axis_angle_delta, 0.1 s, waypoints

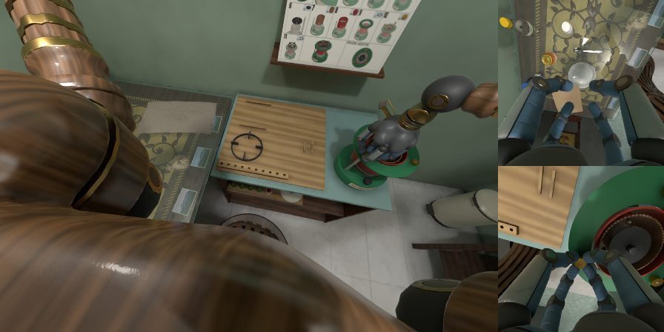R 558 -288 991, 0 0 -100, -29 -96 0, 18, tips 0 -19 179, 18 0 178, 0 19 178, -19 1 179. L -8 732 1211, 0 1 -100, 93 -37 0, 50, tips 0 35 179, 35 0 178, 0 -34 179, -35 0 179. Base. Camera 92 24 1557, 39 16 -91, 37 -93 0

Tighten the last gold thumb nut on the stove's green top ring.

right position: -0.2 0.0 0.0; rotation: 0.13 0.25 0.96 0.9; gripper: 0.3; thumb: 0.0 2.5 -1.6; index: -3.3 0.1 -2.4; middle: -0.2 -3.4 -2.4; ring: 3.6 -0.2 -2.4
left position: 0.0 -0.1 0.0; gripper: 5.0; thumb: 0.0 0.0 0.0; index: 0.0 0.0 0.0; middle: 0.0 0.0 0.0; ring: 0.1 0.0 0.0
base: 0.0 0.0 0.0
